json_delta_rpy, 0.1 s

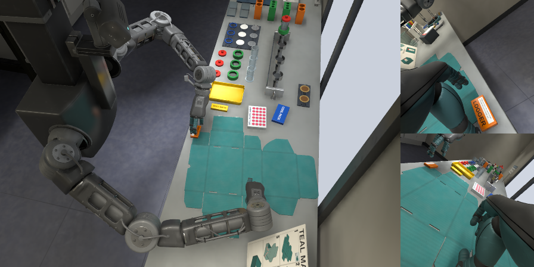R 622 -155 88, -1 17 -99, -3 99 17, 30, tips 16 16 107, 16 78 108, 6 44 74, -10 40 66. L 374 188 76, -1 1 -100, 10 99 1, 96, tips 15 9 124, 24 -102 125, 6 -103 125, -10 -41 66. Base. Camera 530 -656 1178, -10 58 -81, 99 13 -2

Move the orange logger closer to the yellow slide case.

{"left": {"position": {"x": 0.2, "y": -0.4, "z": -12.3}, "rotation": {"roll": -0.2, "pitch": -0.1, "yaw": -0.2}}}
